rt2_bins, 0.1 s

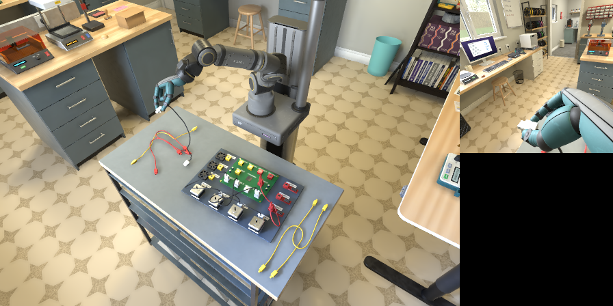R 612 -21 1221, 70 22 -68, 18 -98 -12, 4, tips 14 29 104, 13 54 106, 5 37 53. Base. Camera 1014 614 1758, -51 -45 -73, -62 78 -5

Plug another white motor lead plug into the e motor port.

0 119 128 118 128 128 128 255 128 130 127 128 127 127 128 128 128 128 128 128
